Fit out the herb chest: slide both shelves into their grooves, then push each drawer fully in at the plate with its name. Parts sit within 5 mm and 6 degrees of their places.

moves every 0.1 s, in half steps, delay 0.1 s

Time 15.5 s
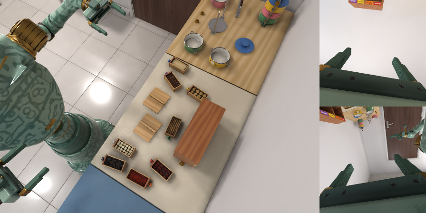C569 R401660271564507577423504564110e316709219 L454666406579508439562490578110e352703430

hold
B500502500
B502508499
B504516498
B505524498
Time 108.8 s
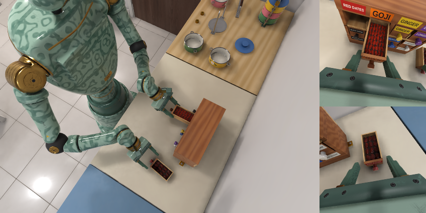C569 R489758274556569454436500423072e386718291 L517743334563568463449501414056e469727423

L523492488502500506500
L530494484501500504500
L539496479
L546496472
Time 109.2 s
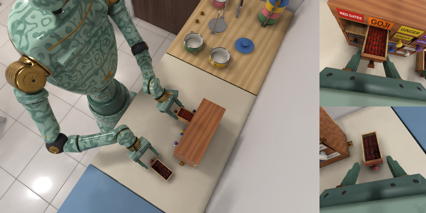C569 R489758274556569454436500423072e386718291 L523742331560572464449500414056e472724418

L544498473
L537498479
L527496485
L518498490500500500512
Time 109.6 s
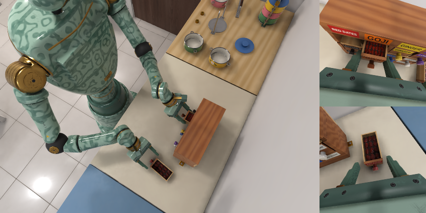C569 R489758274556569454436500423072e386718291 L532743326560572465449501414056e477719413

L509498495
hold
L500498500
L499500503
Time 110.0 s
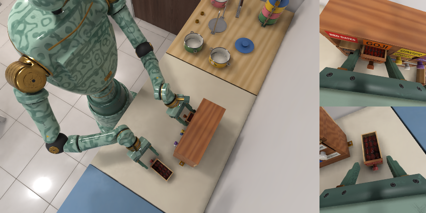C569 R489758274556569454436500423072e386718291 L533742325560572465449501414068e479718411

L484500509e498508513
L470500518
L470500518
L477498514
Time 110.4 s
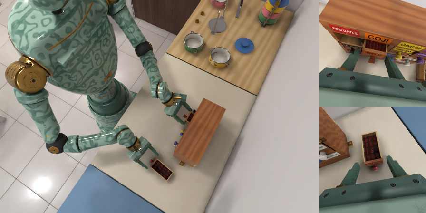C569 R489758274556569454436500423072e386718291 L530742327560572464449501414068e478719414

L485500507
L495500504500500500460
L498500501
L502500499
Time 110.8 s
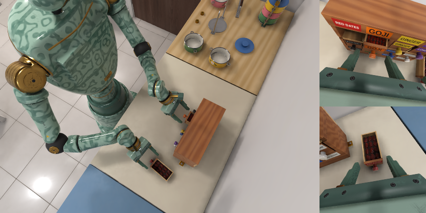C569 R489758274556569454436500423072e386718291 L527742328560572464449501414068e476721415

hold
L505498496
L511498494
L518498490
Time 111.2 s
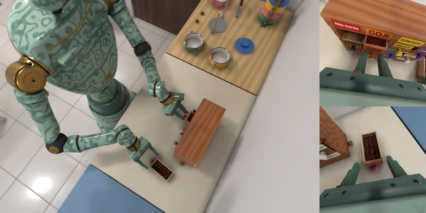C569 R489758274556569454436500423072e386718291 L528742328560572465449501414028e476721415

L522498489
L522498489
L520498489
L516500491
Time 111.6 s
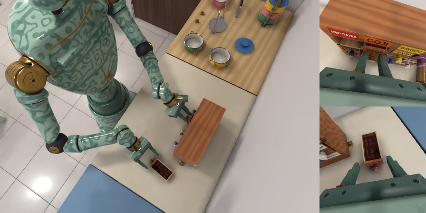C569 R489758274556569454436500423072e386718291 L533742325560572465449501414028e478718412

L510500492
L507498496
L504498499
hold
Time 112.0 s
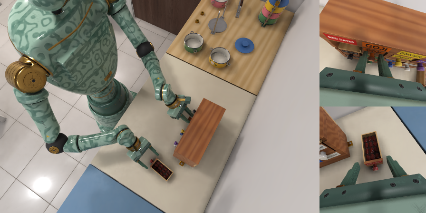C569 R489758274556569454436500423072e386718291 L535742324560572465449501414028e480717411

hold
R502504499 L489498512500502500500
R503512497 L477496526500506500500
R506520494 L472502556500518500500e500532571
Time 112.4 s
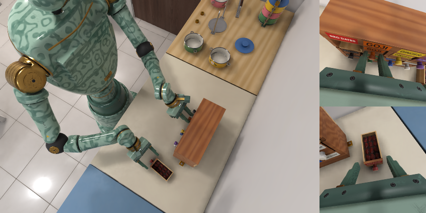C569 R489759274556569454436501423072e386718291 L533742325559572464447501415028e479717412

R510528492 L477510583500532500540e515532615
R512532492 L494522603500544500540e532516649
R512530492 L510528613500554500530
R508522493 L517532615500558500500
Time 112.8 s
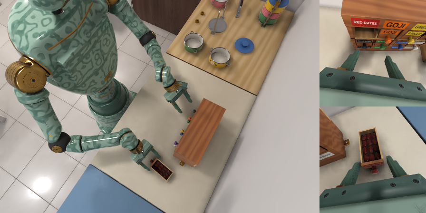C569 R491765272556569454436500423072e388719292 L530745344548572450427500431072e482723434

R505514496500500500460 L515532617501560502500
R502506499500500500460 L515530615501560502500
R500504500500500500460 L515528611498554501500
R500502500500500500490 L514520588498540501500
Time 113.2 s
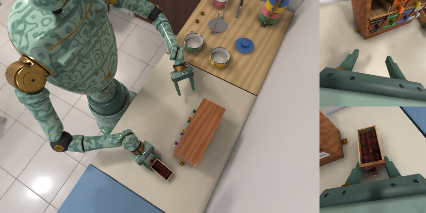C569 R492767271556568454436500423055e390719293 L533752368522572434405500468072e491712467

R497500503500500500490 L511512558500526500500
R487482525500500500490 L506506525500514500500
R477462552 L501502510
R477446577497498499500e478512516 L499498503
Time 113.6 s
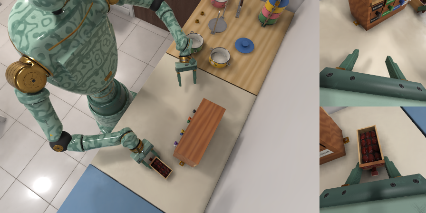C569 R491765275556569454436500423056e388720294 L535755378510571431401499485072e494703479

R484440598497496497500e487518525
R498448610499494496500e506526542
R513458616499494496500e523532558
R527466615497494497500e539530567
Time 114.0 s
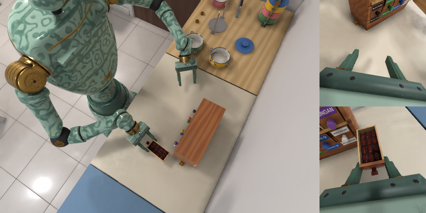C569 R488755296559567455439501421056e386724299 L534755378510571431401499485072e494703479

R538468614497494497500e551524572
R547472611499494496500e559516571
R550474608499494496500e562510568
R555476604499492496500e564502567
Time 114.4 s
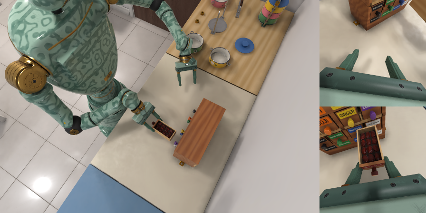C569 R497749320562565456442501419056e396729315 L535755378510571431401499485072e494703479

R558478601499492496500e564494567
R564476597497492497500e570484565
R569478593497494497500e573476560
R571482574499494496500e571470548
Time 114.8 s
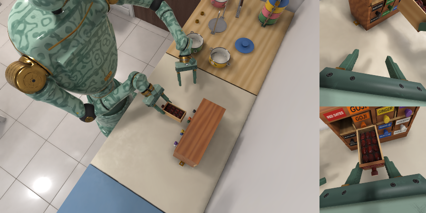C569 R510744342565563458446500416056e411728329 L534755378510571431401499485072e494703479

R565486550e559468533
R548492524501496497500
R529498505
R513500496
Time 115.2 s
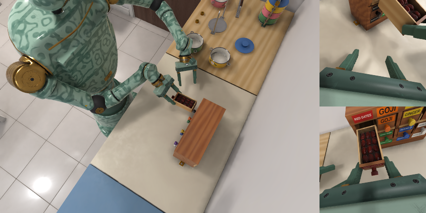C569 R523742351567562459448500414056e424722338 L535755379510571431401499485072e494703479

hold
R499500498500500500500
hold
hold
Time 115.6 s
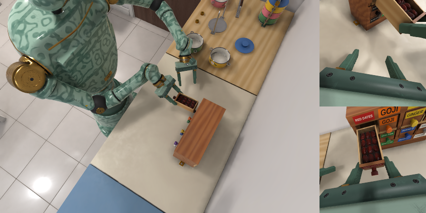C569 R524742351567562460448501414056e425721337 L535755378510571431401499485072e494703479

hold
hold
hold
R497498499
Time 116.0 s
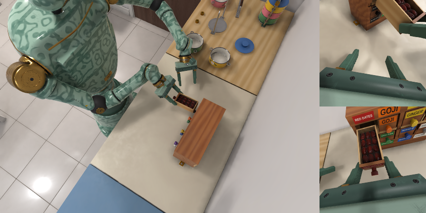C569 R524742351567562460448501414056e425721337 L535755378510571431401499485072e494703479

hold
hold
hold
R506496498
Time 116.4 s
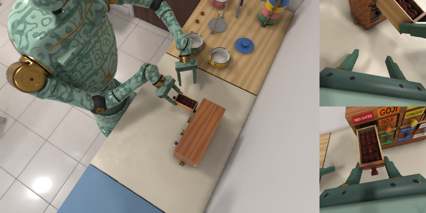C569 R523742351567562460448501414056e425721337 L535755378510571431401499485072e494703479

R513494494501500502500
R514494491
R510498492
R507502496
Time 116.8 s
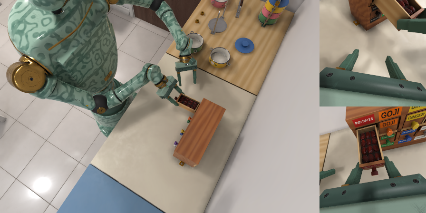C569 R526741349567563460448500414056e426720337 L535755378510571431401499485072e494703479

R505502496
R507498496501500502500
R511492494502500506500
R512490492504500507500
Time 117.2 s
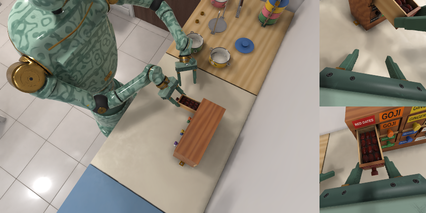C569 R528741348566564460448500414056e428719337 L534755378510571431401499485072e494703479

R515492489504500507500
R523492486
R530494482501500504500
R539496477
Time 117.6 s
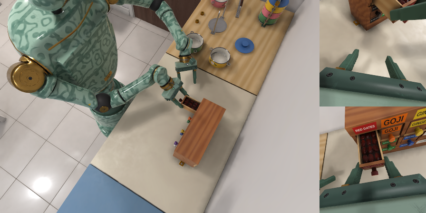C569 R532740346563568462448500414056e432715337 L534755378510571431401499485072e494703479

R542496474
R542498475
R537498477e528468489
R527498485e520476489
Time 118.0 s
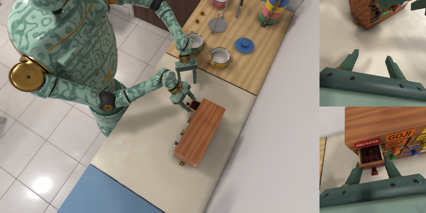C569 R541740340562569462448500414056e439709336 L535755378510571431401499485072e494703479

R515498489501500497512e513486494
R507498496
R503498497500500500500
hold
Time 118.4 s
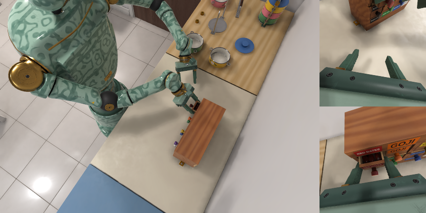C569 R545740338562569463448501414056e442705335 L535755378510571431401499485072e494703479

R497498503
R482498510
R470500516
R470500516
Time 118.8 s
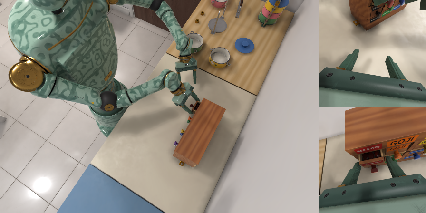C569 R542739340562569463448500414068e441706335 L535755378510571431401499485072e494703479

R475500514
R486500509
R493500504500500500460
R498498501
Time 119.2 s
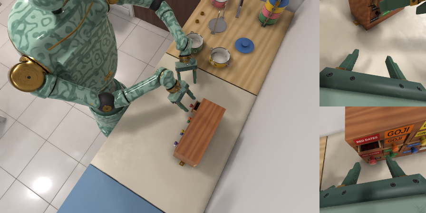C569 R538740342562569463448500414068e437710336 L535755378510571431401499485072e494703479

R501498497
R503500497
R505500496
R511498494
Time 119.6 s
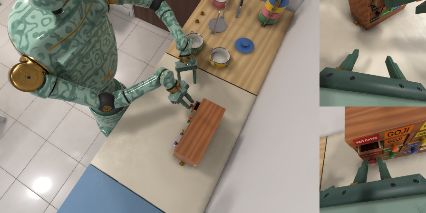C569 R539740342562569463448500414028e437710336 L535755378510571431401499485072e494703479

R518498490
R521500487
R523498486
R519498487
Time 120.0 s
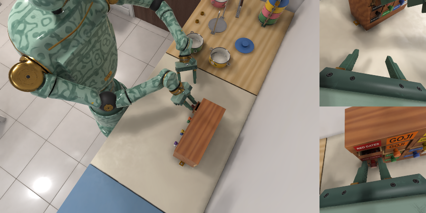C569 R543740339562569463448500414028e440707336 L535755378510571431401499485072e494703479

R516498491
R512500492
R507498496
hold
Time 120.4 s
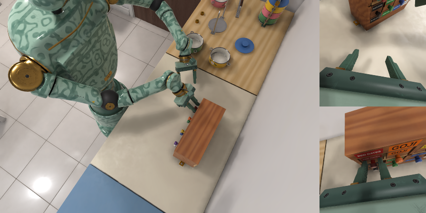C569 R546740338562569463448500414028e443704336 L535755378510571431401499485072e494703479

hold
hold
R492498501
R477494506
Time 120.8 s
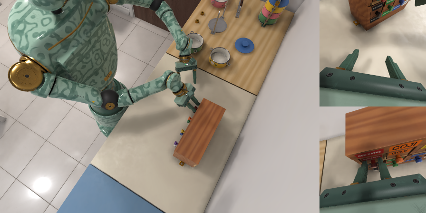C569 R546739338562569463448500414028e443703336 L534755379510571431401499485072e494703479

R447488505e460544482
R422482498500500500540e441560475
R408484478500500500540e429566469
R404484458500500500530e423560464
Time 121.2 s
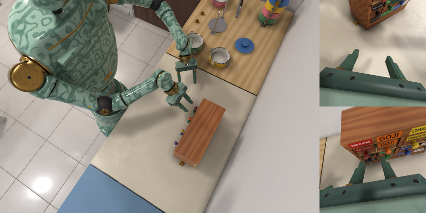C569 R533737338563569463449501414057e435712332 L534755378510571431401499485072e494703479

R405486449e423550464
R415488452e431538470
R438492464498502501500e449526479
R461494477
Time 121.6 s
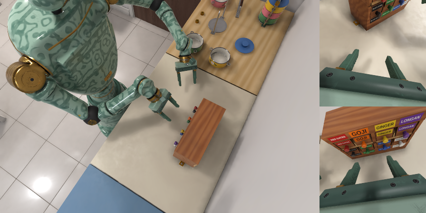C569 R514734328563569464449501414072e419723325 L534755378510571431401499485072e494703479

R482496489
hold
hold
hold
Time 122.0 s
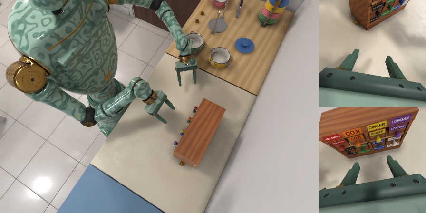C569 R511733326563569463449500414072e414725323 L535755378510571431401499485072e494703479

hold
hold
hold
hold
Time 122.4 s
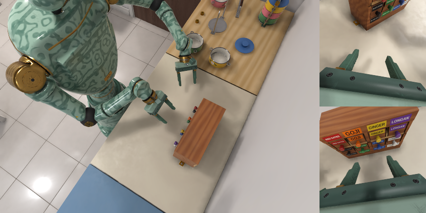C569 R511733326562569463449500414072e414725323 L535755378510571431401499485072e494703479

hold
hold
hold
hold
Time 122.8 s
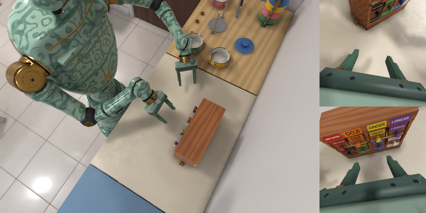C569 R511733326562569463449500414072e414725323 L535755378510571431401499485072e494703479

hold
hold
hold
hold
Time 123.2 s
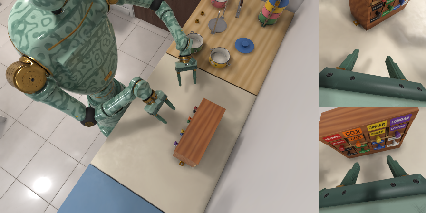C569 R511733326562569463449500414072e414725323 L535755378510571431401499485072e494703479

done
